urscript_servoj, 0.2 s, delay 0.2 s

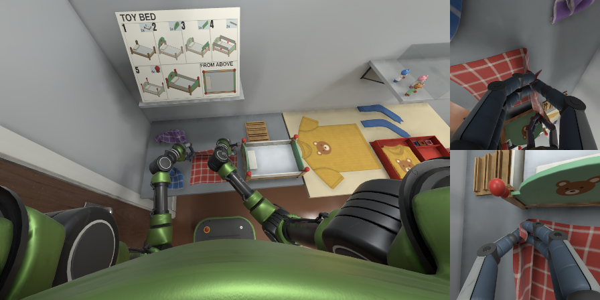R joints -37 0 95 -55 -58 -144, 528 -70 96, 35 -41 -84, -94 -17 -31, 0, tips 0 -8 145, 12 4 147, -12 4 147. L joints 6 -13 108 45 -43 145, 504 156 93, 30 -35 -89, 90 -21 39, 0, tips 0 19 143, 12 7 143, -12 7 143. Torso joints 667. Base. Camera 97 -3 894, 47 -3 -88, -6 -100 0
servoj([-0.6503, -0.0068, 1.6584, -0.9520, -1.0088, -2.5181]) # right
rq_move(255) # right
set_thumb([0.000, -0.008, 0.145]) # right
set_index([0.012, 0.004, 0.147]) # right
set_middle([-0.012, 0.004, 0.147]) # right
servoj([0.0970, -0.2352, 1.8844, 0.7772, -0.7554, 2.5354]) # left
rq_move(255) # left
set_thumb([0.000, 0.019, 0.143]) # left
set_index([0.012, 0.007, 0.143]) # left
set_middle([-0.012, 0.007, 0.143]) # left
set_torso([0.667])
set_base([0.000, 0.000, 0.0000])

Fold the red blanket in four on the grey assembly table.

servoj([-0.7879, -0.1861, 1.7525, -1.2192, -0.9713, -2.2511]) # right
rq_move(254) # right
set_thumb([0.000, 0.014, 0.134]) # right
set_index([0.012, -0.016, 0.137]) # right
set_middle([-0.012, -0.014, 0.138]) # right
servoj([0.1417, -0.3927, 1.8917, 1.1678, -0.5944, 2.1444]) # left
set_thumb([0.000, 0.007, 0.138]) # left
set_index([0.012, 0.015, 0.138]) # left
set_middle([-0.012, 0.015, 0.138]) # left
set_base([0.000, 0.000, 0.0001])
